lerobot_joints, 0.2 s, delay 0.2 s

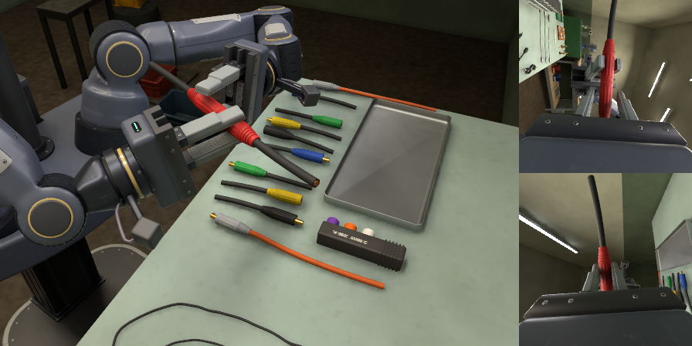R joints -23 27 -19 117 117 70 -60, 499 12 318, 46 87 18, 6 17 -98, 21. L joints 56 75 95 112 -4 29 17, 444 23 318, 11 -98 16, 3 17 99, 42. Torso joints 479. Camera 776 -342 640, -42 62 -66, 82 57 1
{"right_j1.pos": -23.0, "right_j2.pos": 26.5, "right_j3.pos": -19.2, "right_j4.pos": 116.9, "right_j5.pos": 117.2, "right_j6.pos": 70.0, "right_j7.pos": -60.0, "right_grip.pos": 19, "left_j1.pos": 56.2, "left_j2.pos": 74.6, "left_j3.pos": 94.8, "left_j4.pos": 111.5, "left_j5.pos": -3.6, "left_j6.pos": 29.0, "left_j7.pos": 17.0, "left_grip.pos": 38, "t1.pos": 478.6}

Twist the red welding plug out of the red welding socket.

{"right_j1.pos": -23.0, "right_j2.pos": 26.5, "right_j3.pos": -19.2, "right_j4.pos": 116.9, "right_j5.pos": 117.2, "right_j6.pos": 70.1, "right_j7.pos": -59.9, "right_grip.pos": 0, "left_j1.pos": 55.3, "left_j2.pos": 74.2, "left_j3.pos": 94.5, "left_j4.pos": 111.4, "left_j5.pos": -3.5, "left_j6.pos": 28.3, "left_j7.pos": 17.3, "left_grip.pos": 1, "t1.pos": 478.7}
